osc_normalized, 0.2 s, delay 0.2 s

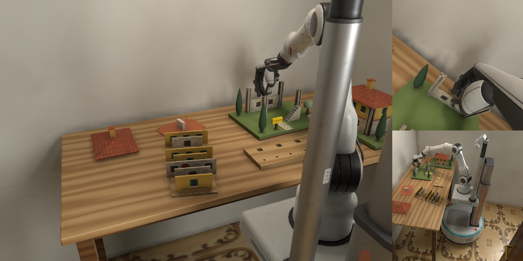R 717 -196 96, 10 0 -100, 99 7 10, 10, tips 21 51 177, 34 82 178, 9 82 178, -14 58 90, -30 55 84. Base. Camera -460 531 621, 84 -29 -46, -34 -94 -3

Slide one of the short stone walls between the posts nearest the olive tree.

[-0.091, 0.209, 0.163, 0.000, -0.005, -0.048, 0.86, 0.000, 0.000, 0.000, 0.000, 0.000, 0.000, 0.000, 0.000, 0.000, 0.000, -0.004, 0.006, 0.000, 0.000, 0.000, 0.000, 0.000, 0.000]
